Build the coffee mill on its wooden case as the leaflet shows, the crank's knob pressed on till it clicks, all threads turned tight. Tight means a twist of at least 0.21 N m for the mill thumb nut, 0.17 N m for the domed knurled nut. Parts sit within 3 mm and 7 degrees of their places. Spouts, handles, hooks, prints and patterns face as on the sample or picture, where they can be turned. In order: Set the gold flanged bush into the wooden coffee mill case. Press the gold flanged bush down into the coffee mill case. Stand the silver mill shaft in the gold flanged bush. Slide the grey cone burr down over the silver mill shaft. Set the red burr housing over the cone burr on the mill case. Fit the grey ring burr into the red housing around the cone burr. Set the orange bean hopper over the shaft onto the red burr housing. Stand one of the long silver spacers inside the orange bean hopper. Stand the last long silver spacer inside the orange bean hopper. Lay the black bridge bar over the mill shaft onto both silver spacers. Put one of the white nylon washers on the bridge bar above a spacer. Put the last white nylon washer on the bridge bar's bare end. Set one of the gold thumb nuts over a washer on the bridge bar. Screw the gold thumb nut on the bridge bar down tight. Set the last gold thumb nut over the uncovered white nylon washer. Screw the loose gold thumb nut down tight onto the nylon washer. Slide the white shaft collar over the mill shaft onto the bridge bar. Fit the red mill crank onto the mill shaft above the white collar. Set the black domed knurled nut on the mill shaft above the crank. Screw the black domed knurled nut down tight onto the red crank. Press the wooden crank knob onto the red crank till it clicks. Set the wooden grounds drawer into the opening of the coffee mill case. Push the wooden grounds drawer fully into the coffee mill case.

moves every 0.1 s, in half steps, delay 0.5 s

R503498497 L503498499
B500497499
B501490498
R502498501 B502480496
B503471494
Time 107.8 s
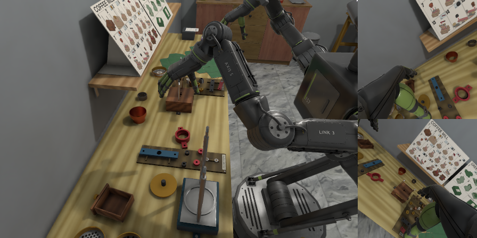C541 R560592500500600500400500502096t515488623i521606624m504606625r487607622l472604602e632589540 L503601406500600500600500499096t515512623i521394624m504394625r487393622l472396602e560594348

L502498507 B504462492
B505455490
B505450489
B505445488
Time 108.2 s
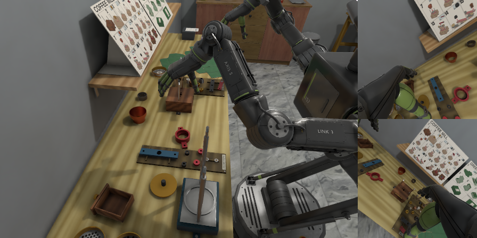C541 R561591502500600501400500502096t515488623i521606624m504606625r487607622l472604602e632589542 L503601408500600501600500498096t515512623i521394624m504394625r487393622l472396602e560594351

B505443488
B505443488
B505445488
B505449489
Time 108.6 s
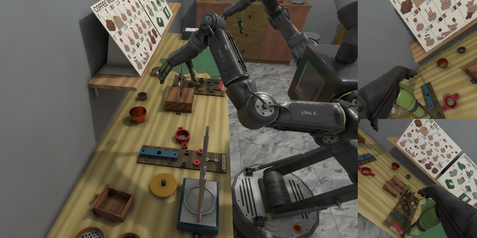C541 R562592523500600500400500505096t515488623i521606624m504606625r487607622l472604602e634589558 L501601430500600500600500496096t515512623i521394624m504394625r487393622l472396602e558593369

B505452490
B504459491
B504466492
B503475494
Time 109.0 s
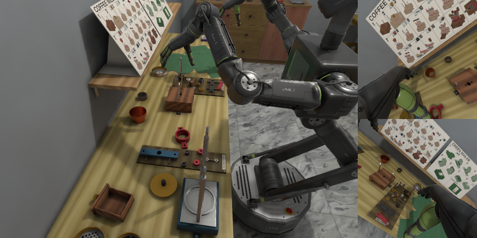C541 R565592552500600500400500508096t515488623i521606624m504606625r487607622l472604602e638589584 L501601462500600500600500492096t515512623i521394624m504394625r487393622l472396602e555593397

B502484497
hold
hold
hold
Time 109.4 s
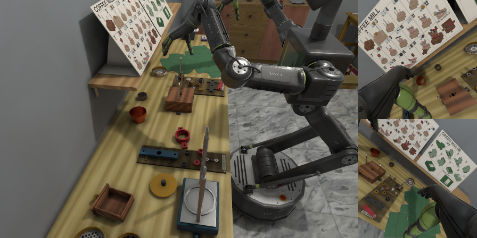C541 R568592574500600500401500511096t515488623i521606624m504606625r487607622l472604602e642588605 L501601486500600500599500489096t515512623i521394624m504394625r487393622l472396602e553594421

hold
hold
hold
hold
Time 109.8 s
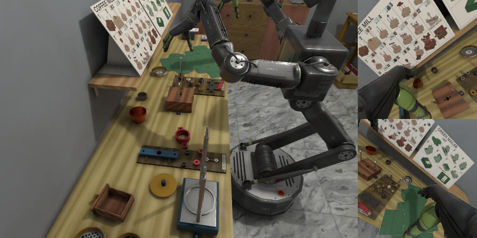C541 R569592581500600500401500512096t515488623i521606624m504606625r487607622l472604602e643588613 L501601493500600500599500488096t515512623i521394624m504394625r487393622l472396602e552594429

hold
hold
R503492497 L503494497
R503480499e502484501 L503480499e500482504
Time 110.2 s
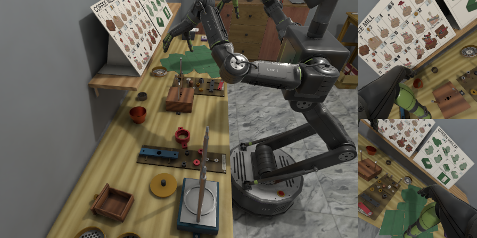C541 R569592580500600500401500512096t515488623i521606624m504606625r487607622l472604602e644589613 L501601493500600500599500488096t515512623i521394624m504394625r487393622l472396602e552594430

R503464499e502468501 L502464501e501464503
R501458498e500460500 L503456499e499458502
R501466498e502466501 L501466496e500466500
R501478496e502480501 L501478496
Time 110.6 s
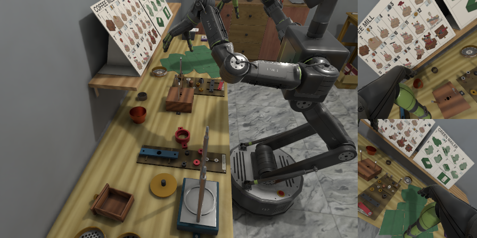C541 R569591580500600500401500512096t515488623i521606624m504606625r487607622l472604602e644588613 L501601492500600500599500488096t515512623i521394624m504394625r487393622l472396602e552594430

R503492497
hold
hold
hold
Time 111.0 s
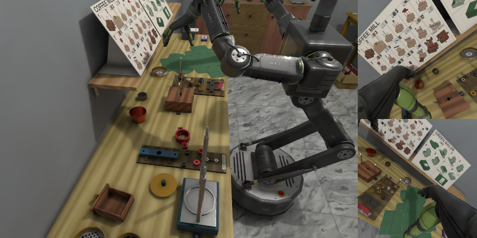C541 R569584581500600500401500512096t515488623i521606624m504606625r487607622l472604602e643582613 L501594493500600500599500488096t515512623i521394624m504394625r487393622l472396602e552587430

hold
hold
R495500496
R487506495503502499500
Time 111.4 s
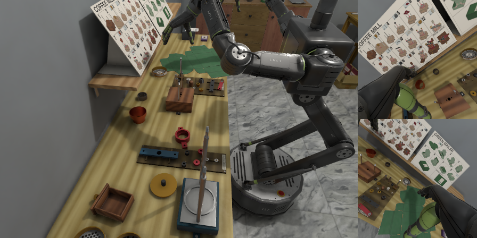C541 R569583581500600500401500512096t515488623i521606624m504606625r487607622l472604602e644580613 L501593493500600500599500488096t515512623i521394624m504394625r487393622l472396602e552585430

R479514494504506500500
R470520493506506500500
R463526491506506500500e473500498
R456532486508506501500e464506499
R451540484508504501500e461502496
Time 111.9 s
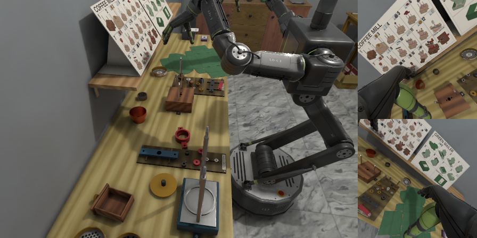C541 R568583580500600500401500512096t515488623i521606624m504606625r487607622l472604602e643580613 L501592493500600500599500488096t515512623i521394624m504394625r487393622l472396602e552585430

R448546479508504503500e459508496
R446554474507502505500e455514494
R446560467505500504500e453520493
R448564462503500503500e452526493
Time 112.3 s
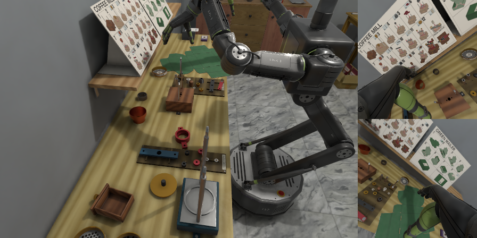C541 R560589579501600505401500517096t515488623i521606624m504606625r487607622l472604602e639579612 L501592493500600500599500488096t515512623i521394624m504394625r487393622l472396602e552585430

R454568457500498504500e454532492
R460570453500496506500e457540490
R465570451498496506500e459542489
R471568451495496507500e466544489
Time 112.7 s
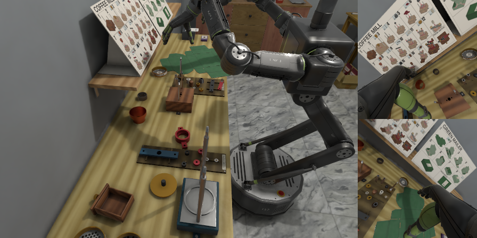C541 R548601575500599510402498519096t515488623i521606624m504606625r487607622l472604602e630580611 L501592493500600500599500488096t515512623i521394624m504394625r487393622l472396602e552584430

R477562453493496506500e472544490 Le499500502
R484556456492496504500e478542490
R489548460492496504500e481536489
R494540466494498504500e486536491
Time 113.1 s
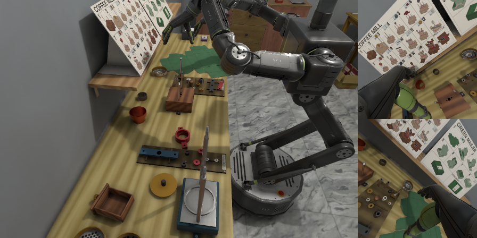C541 R538617565496599510402495517096t515488623i521606624m504606625r487607622l472604602e619587609 L501593493500600500599500488096t515512623i521394624m504394625r487393622l472396602e552584430

R497528473495498502500e490528492
R499516480
hold
R502500494
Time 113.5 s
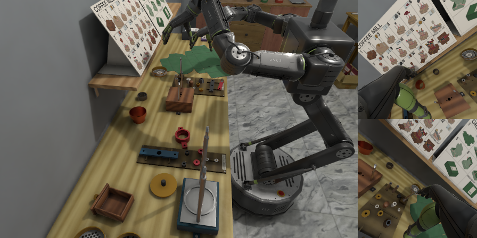C541 R533631555493600505401493514096t515488623i521606624m504606625r487607622l472604602e612596607 L501592493500600500599500488096t515512623i521394624m504394625r487393622l472396602e552584430

R503498499
R503498499
hold
hold
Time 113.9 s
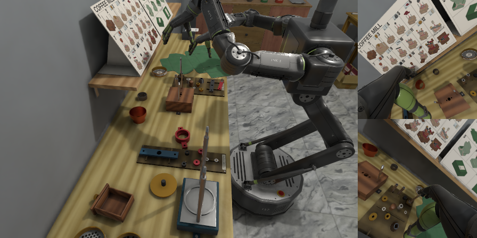C541 R531637550492600501401492513096t515488623i521606624m504606625r487607622l472604602e610602605 L501592493500600500599500488096t515512623i521394624m504394625r487393622l472396602e552585430

hold
R503496497
R504494495
R503496497499500502500
hold
R501498498
hold
Ri499500500m500496500
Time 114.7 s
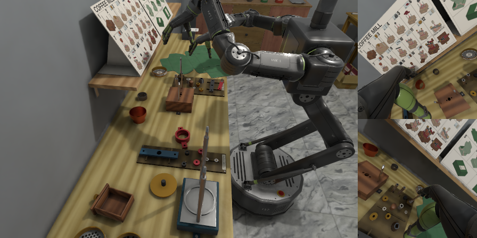C541 R532637549492600502401492513096t515488623i521606624m504606625r487607622l472604602e610602605 L501593493500600500599500488096t515512623i521394624m504394625r487393622l472396602e552585430

Ri497500500m500476497r500484501l500495502
Ri496500500m501450480r500456492l502471507
Ri495500500m502446456r502439465l506443491
Rm502468458r503454448l507443463
Rm501489475r502481459l504470455
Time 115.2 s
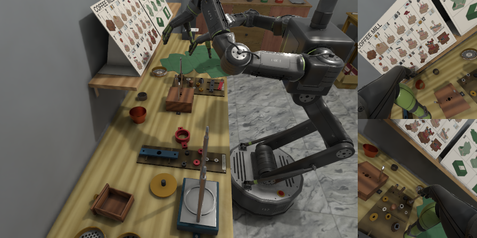C541 R532637549491600501401491513096t515488623i521606624m504606625r487607622l472604602e610602605 L501592493500600500599500488096t515512623i521394624m504394625r487393622l472396602e552585430

Rl500494469
Rm500499495l500500491
Rr500501496l501500496
Rt500504502i500492502 L502500494
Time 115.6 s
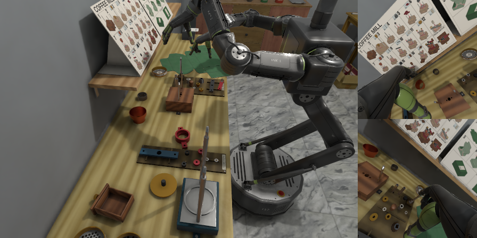C541 R532637549491600501401491513073t515488623i516605624m505548592r489548599l476556602e610602605 L501592493500600500599500488096t515512623i521394624m504394625r487393622l472396602e552585430

R501502496501508498500t500512502i500483502r500500498 L507510481502504505500e498510470
R502508494501516498500t500513501i500484501l500500499 L512522462505510510500e498520429
R501514492501524496500t500511501i500489500 L517538436507516515500
R500518489501532496500i500490500 L522548418509520521500
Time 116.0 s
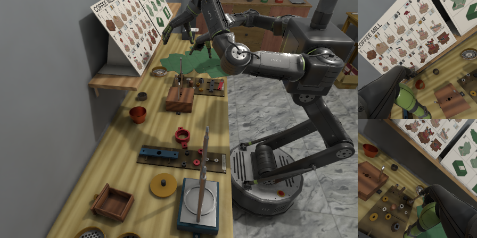C541 R532637549491600501401491513072t515488623i515605624m506544576r490540569l478538563e610602605 L501592493500600500599500488096t515512623i521394624m504394625r487393622l472396602e552585430

R500524489502536494500i500488500 L524558411509522522500
R499522491502536494500t500502498i500489500 L526554414509524522500e547582379
R500524494500536494500t500507499i500495500 L527556414509524522500
R500524494500538494500t500509500i500496500 L527558414511524523500
